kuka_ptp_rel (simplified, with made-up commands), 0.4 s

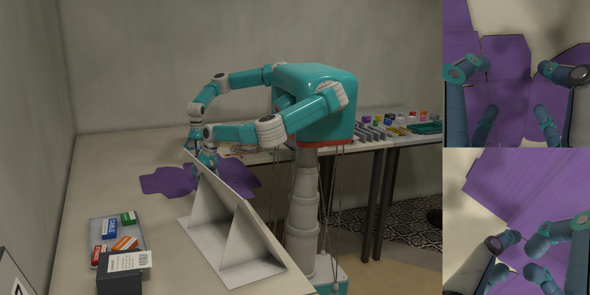R joints 70 43 -79 88 81 -75 -31, 489 -187 869, 0 2 -100, 1 100 2, 8, tips 0 -2 124, 20 0 91, 0 19 91, -20 0 91. L joints 69 42 -78 91 72 -65 -64, 510 137 874, 18 -16 -97, 63 77 -1, 65, tips 0 39 123, 45 0 124, 0 -40 123, -40 0 123. Torso joints 488. Base. Camera 722 1591 1538, -18 -92 -34, -98 20 -1

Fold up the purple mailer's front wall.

R: PTP_REL {A1 -6.99, A2 8.38, A3 2.85, A4 27.61, A5 -11.37, A6 3.63, A7 39.33}
R: GRIP(5.8)
R: SET_thumb({thumb_x 0.0, thumb_y 1.0, thumb_z -0.5})
L: PTP_REL {A1 4.51, A2 -21.67, A3 -1.62, A4 -28.36, A5 7.15, A6 -9.28, A7 -7.86}
L: GRIP(65.8)
L: SET_index({index_x -3.4, index_y 0.0, index_z -0.3})
